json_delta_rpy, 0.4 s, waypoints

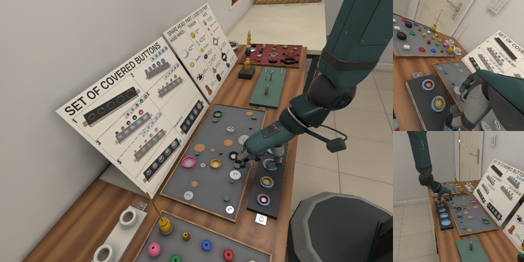R 379 345 42, 1 7 -100, 75 66 5, 21, tips 17 22 107, 17 72 107, 7 43 74. Camera 253 643 474, 55 -49 -68, -74 -67 -12

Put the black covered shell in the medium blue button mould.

{"arm": {"position": {"x": 80.1, "y": -16.9, "z": -3.6}, "rotation": {"roll": -2.7, "pitch": -0.8, "yaw": -4.0}, "thumb": {"thumb_x": 0.1, "thumb_y": -0.3, "thumb_z": 0.0}, "index": {"index_x": 0.0, "index_y": 0.3, "index_z": -0.1}, "middle": {"middle_x": 0.0, "middle_y": 0.1, "middle_z": -0.3}}}
